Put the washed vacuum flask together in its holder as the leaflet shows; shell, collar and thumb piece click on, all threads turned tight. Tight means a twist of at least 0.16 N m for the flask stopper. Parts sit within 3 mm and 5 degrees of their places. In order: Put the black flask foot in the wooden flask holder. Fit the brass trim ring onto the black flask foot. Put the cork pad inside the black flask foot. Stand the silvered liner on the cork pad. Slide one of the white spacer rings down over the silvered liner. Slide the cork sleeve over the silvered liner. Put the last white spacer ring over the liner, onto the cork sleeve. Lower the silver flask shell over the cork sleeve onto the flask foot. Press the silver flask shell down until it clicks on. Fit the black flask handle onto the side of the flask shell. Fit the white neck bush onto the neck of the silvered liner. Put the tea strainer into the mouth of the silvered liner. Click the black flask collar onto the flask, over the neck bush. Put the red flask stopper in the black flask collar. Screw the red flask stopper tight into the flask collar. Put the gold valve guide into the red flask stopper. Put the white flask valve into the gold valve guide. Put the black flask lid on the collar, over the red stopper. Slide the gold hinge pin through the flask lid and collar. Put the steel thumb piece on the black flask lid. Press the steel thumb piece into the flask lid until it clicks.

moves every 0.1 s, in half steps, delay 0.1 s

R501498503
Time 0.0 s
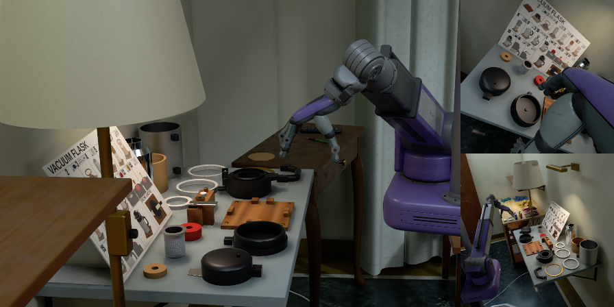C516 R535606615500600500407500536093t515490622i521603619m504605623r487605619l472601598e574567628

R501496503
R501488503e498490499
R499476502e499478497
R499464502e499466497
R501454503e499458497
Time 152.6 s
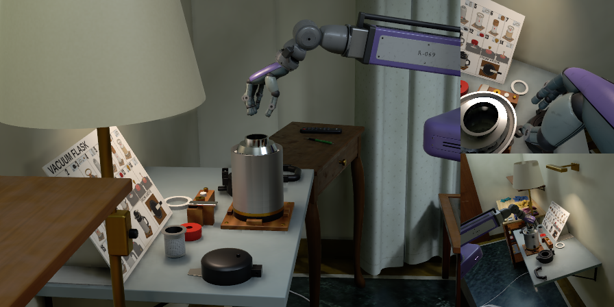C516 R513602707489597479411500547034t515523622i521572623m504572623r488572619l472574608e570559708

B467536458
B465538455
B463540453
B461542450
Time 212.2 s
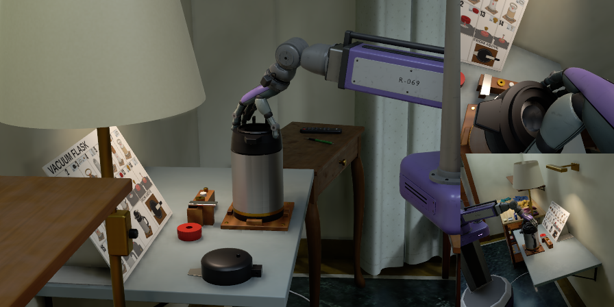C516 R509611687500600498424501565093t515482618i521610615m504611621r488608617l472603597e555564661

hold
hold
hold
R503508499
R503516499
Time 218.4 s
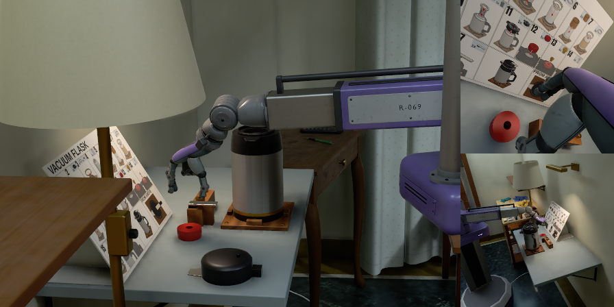C516 R466643661500600501414499552071t515504622i523590622m506591623r491531578l482532570e517590644

R501572498
R502564501
R503550499
R503528499
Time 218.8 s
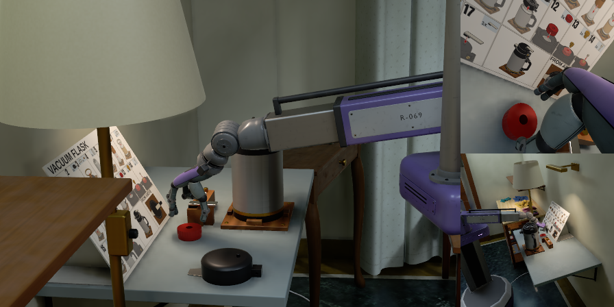C516 R466656661499600501414499551071t515504622i523590622m506591623r491531578l482532570e517600644

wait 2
R502498501
hold
R502504501
R502512501
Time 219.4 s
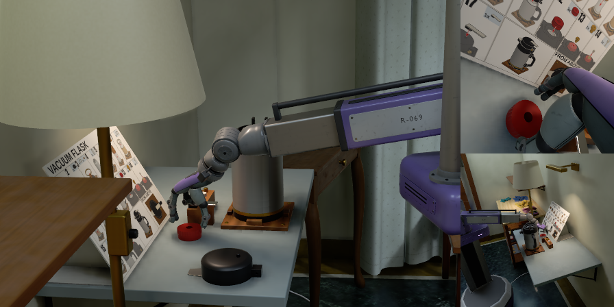C516 R466658661499600501414499551071t515504622i523590622m506591623r491531578l482532570e517603644

R502518501
R502518501
R502514501
hold
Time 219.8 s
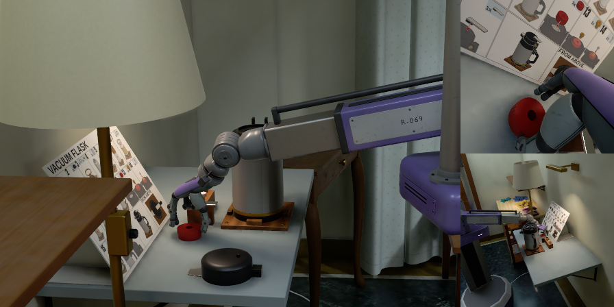C516 R466662661499600501414499551071t515504622i523590622m506591623r491531578l482532570e517606644

hold
R503498499
hold
Rt500502500i500494501m500499500
Rt500506500i500491501m500495500
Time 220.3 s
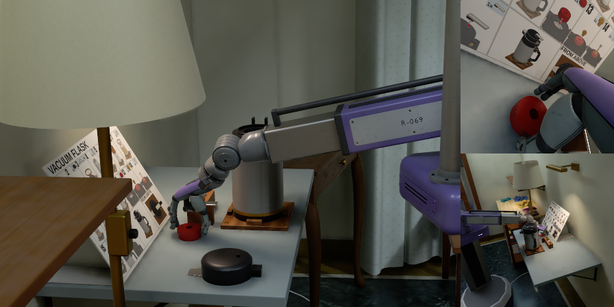C516 R466662661499600501414499551071t515504622i523590622m506591623r491531578l482532570e517607644

Rt500505500
Rm500495500
Rt500502500m500495500
Rt500502500i500499500m500495500
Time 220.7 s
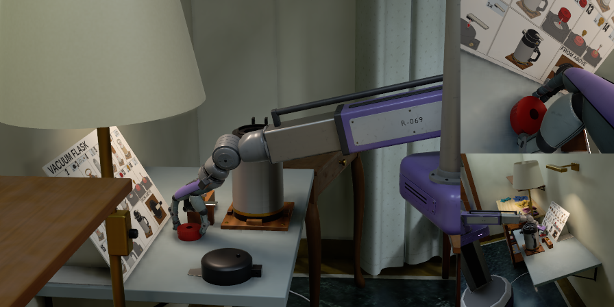C516 R466662661499600501414499551060t515509622i523582623m506586623r491531578l482532570e517607644

Rt500503500m500495500
Rt500504500m500495500
Rt500500499i500499500m500495500
Rt500499500m500499500
Ri500503500
Rt500508500i500501500m500497499r500500499l501500500
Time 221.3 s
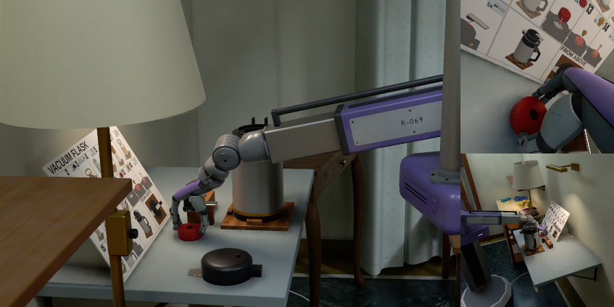C516 R466662661499600501414499551056t515510622i523581623m506580623r491531578l482532570e517607644

Rt500513498i500498500m500493498r500499496l501500497
Rt501518497i500494500m500491498l502499496
Rt500515498m500490498r500499496
Ri500494500m500489498r500499496l502500496
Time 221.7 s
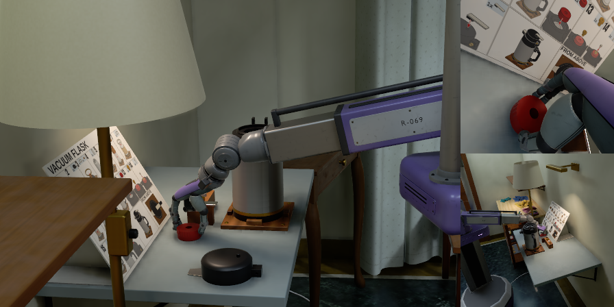C516 R466662661499600501414499551053t516513622i524582623m506581623r492530575l483531567e517607644

Rt500514498r500499496l501499496
Rr500499496
Ri499495500r500499496l501499496
hold
R502488501r500499496l501500497
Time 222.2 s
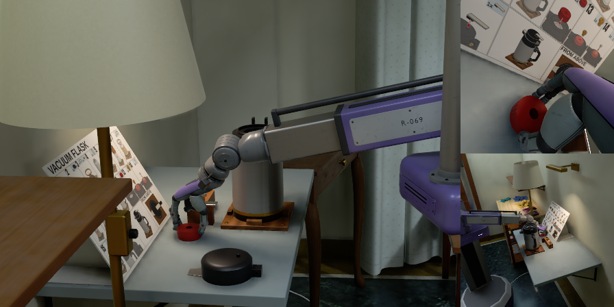C516 R466662661499600501414499551053t515513622i524581623m506580623r492529570l483530561e517607644

R502468501500496500500r500499496l501500498
R502442501500490500500
R501416498500484500500r500500496l500501498
R503400499500480500500
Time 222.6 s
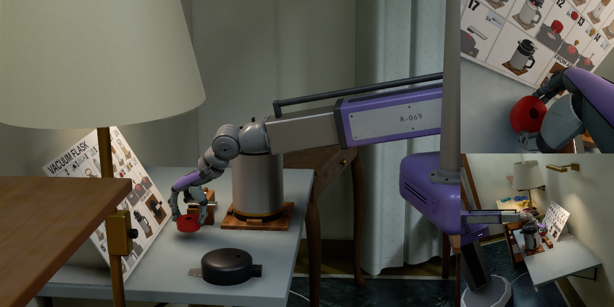C516 R466652661499600501411499545053t515513622i523581623m506580623r492528567l483530558e518598645

R502390501500476500500
R502390501500476500500
R502390501500476500500r500501498
R502388504497476501500
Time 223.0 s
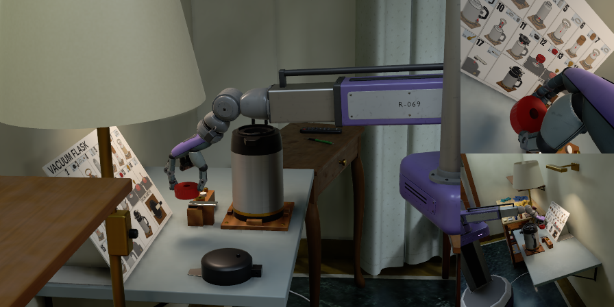C516 R466633661499600501405499532052t515513622i523581623m506580623r492528565l483531557e519584648

R504390512497474501500
R510398533500470500500
R517416556500468500500
R529430578500468500500
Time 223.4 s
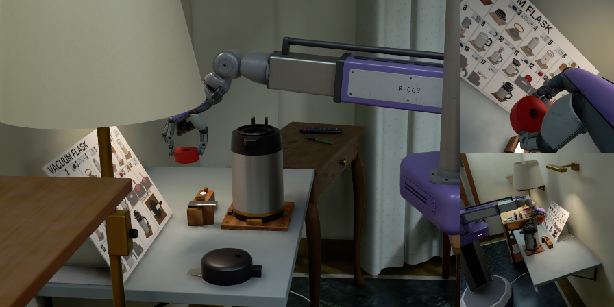C516 R467611665499600501401499512052t515513622i523581623m506580623r492529564l483531557e520566655

R543446585500470500500
R563458576500472500500
R583466555498474499500
R598468536498478499500
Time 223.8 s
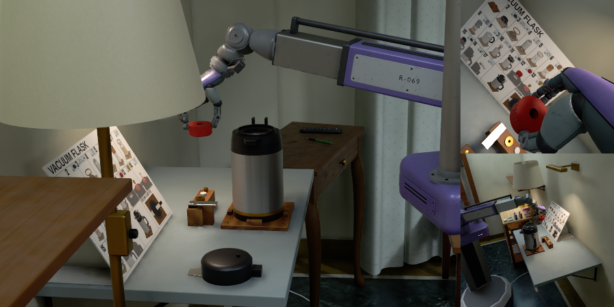C516 R477601681499600501400499491052t515513622i523581623m506580623r492529564l483531557e526556673

R605472524500480500500
R606474520500482500500
R607474518501482498500
R592490516499484497500
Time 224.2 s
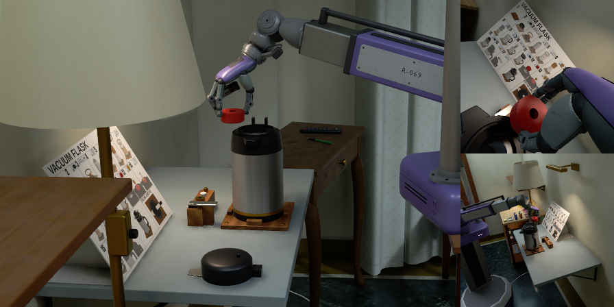C516 R501595687498600501403498475052t515513622i523581623m506580623r492529564l483531557e548551682

R565514510499484497500
R535532505499488497500
R515538502
R504528500
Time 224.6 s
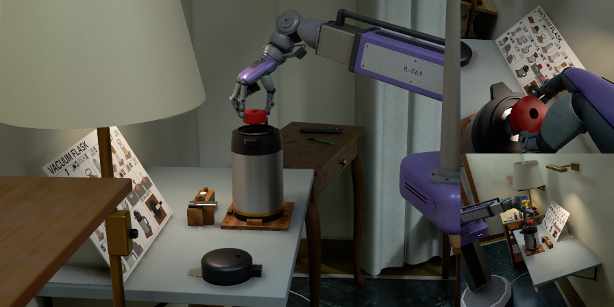C516 R510599688498600500405499467052t515513622i523581623m506580623r492529564l483531557e555553685

R503512499500500500500
hold
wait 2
R503500499498500499500
R504502500497498498500
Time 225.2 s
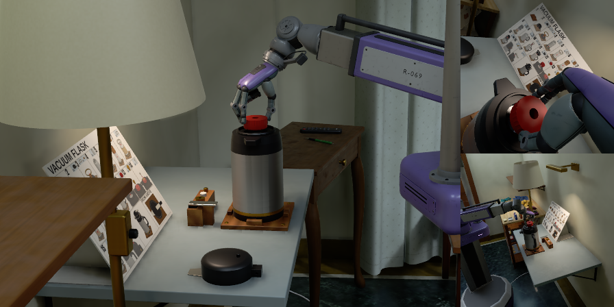C516 R510601688499600500406499467052t515513622i523581623m506580623r492529564l483531557e555556685

R504506500
R503512499
R503514499
R503510499
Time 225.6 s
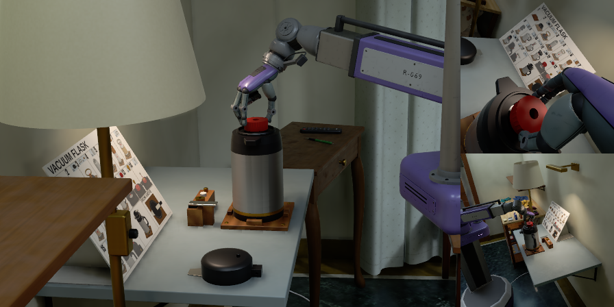C516 R510603688500600499406499466052t515513622i523581623m506580623r492529564l483531557e554558686

R503504499
hold
hold
R502502501498544499500
R502502501497586498500
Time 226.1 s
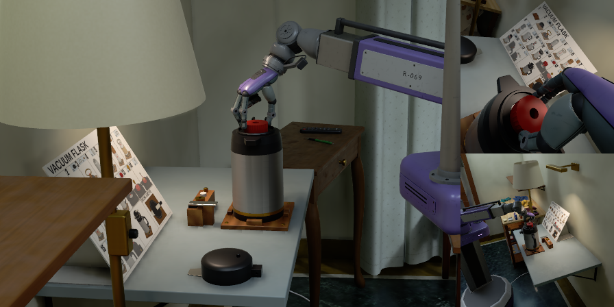C516 R510605688499600499406499466052t515513622i523581623m506580623r492529564l483531557e555559686

R506500499498608499500
R503500499500610500500
R504500498503612499500
R504500498503610499500
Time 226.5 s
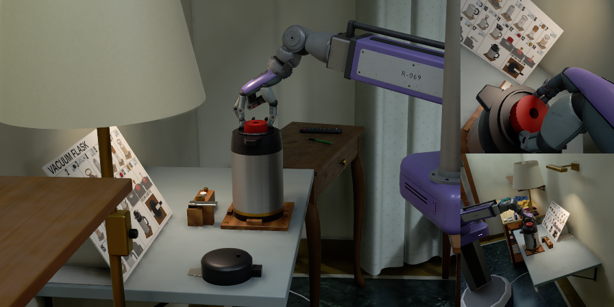C516 R510605688499600497405501532052t515513622i523581623m506580623r492529564l483531557e559559670

R504500498503610499500
R501500498502610501500
R501500498503610499500
R501500498501610498500t502515498
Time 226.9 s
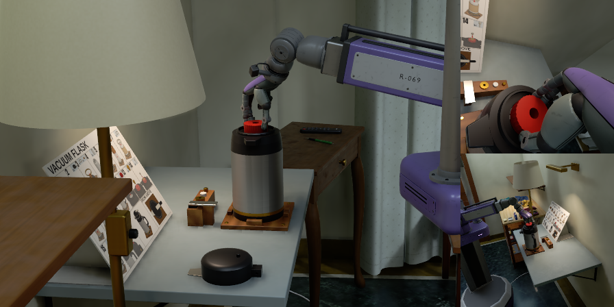C516 R510605688497600498455500589052t514513622i523581623m506580623r492529564l483531557e550559655

R501500498501610498500
R501500498501610498500
R501500498501610498500
R498500499501604498500
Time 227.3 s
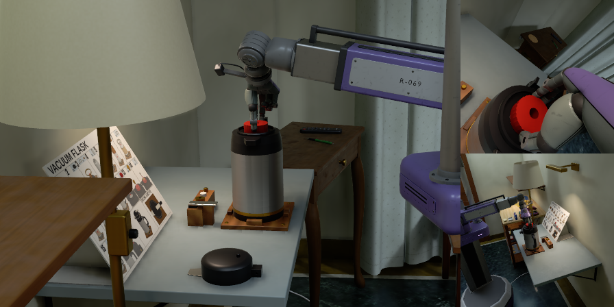C516 R511605688497600501530500595052t515513622i523581623m506580623r492529564l483531557e531559652

R500498500499568497500
R500498500498528499500
Rt504515498
hold
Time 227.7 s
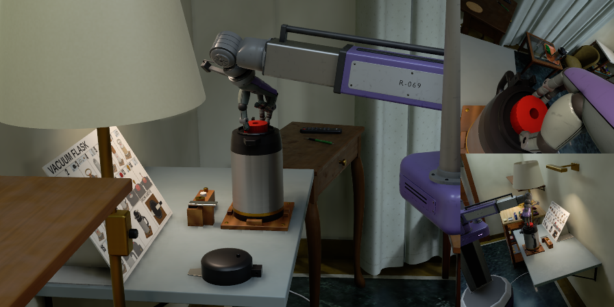C516 R510605688498600502571500570052t514513622i523581623m506580623r492529564l483531557e518558656

hold
Rt501507499i500497500m500495499
Rt499500500i500499500m500501500r500501500
Rt499499500i500501500r500501500
Rr500499500
Rt500499500i500501500m500501500r500499500
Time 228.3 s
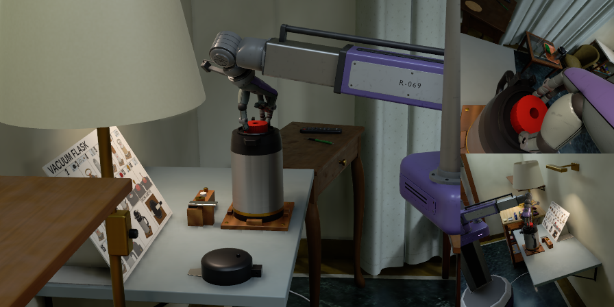C516 R510605688498600502571500570055t515512622i523583623m506582623r493529565l483531557e518558656

Rt500498500i500501500
Rt500494500i500505500m500505500
Ri500507500m501508500r499500504l500500502
Rr499501509l500500509
Rm500503500l500500506
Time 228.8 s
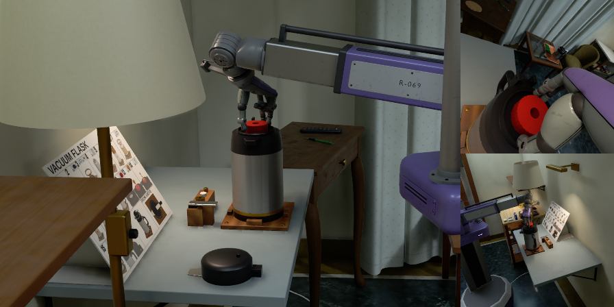C516 R510605688498600502571500570067t514507622i523589623m506588623r492529567l483531558e518558656

Rt501500500i501500500m500499500r500501506l499501509
R503494499i500499500r500502504
R502492501501478498500i500498500r500501503l500501503
R501492503499440497500i500499500r499501503l500501502
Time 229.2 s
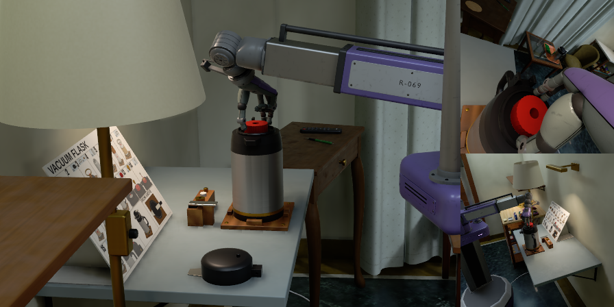C516 R510605688498600502570500571068t515506622i524589623m506589623r492531576l482531567e518558656

R503496502498408496500l500501502
R503496502499396497500l500501503
R503498499500394500500
R503498499501396503500
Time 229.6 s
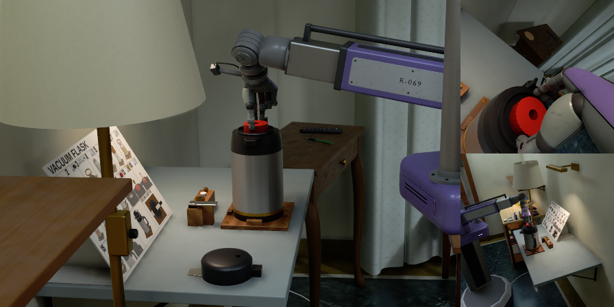C516 R510604688501600500515500599067t515506622i524589623m506589623r491531578l482532570e531558652

R503498499501394503500
R502498501501396503500
R502498501501396503500
R503498502501396503500
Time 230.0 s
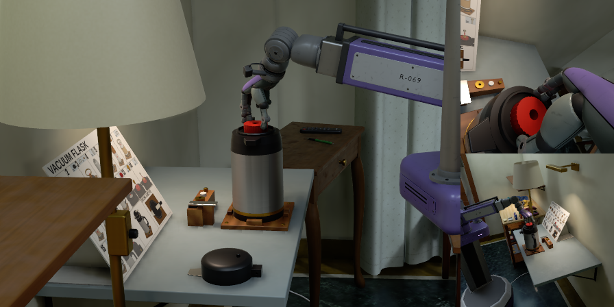C516 R510604688501600500444500583067t515506622i524588623m506589623r491531579l482532570e549558655

R503498502500398504500
R502498501498398503500
R502498501499396502500
R502500501499394502500
